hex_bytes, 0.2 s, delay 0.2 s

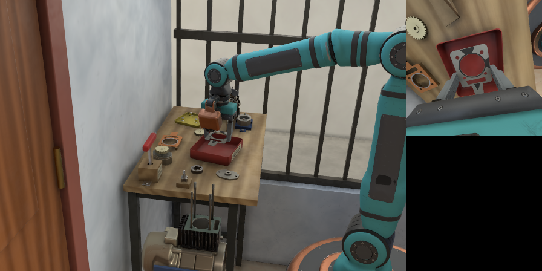R 65 648 1394, -1 100 0, 93 1 -37, 71. Base. Camera 712, 1 42 91, 100 -3 0

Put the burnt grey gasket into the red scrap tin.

7FD80289F800800800719800800800
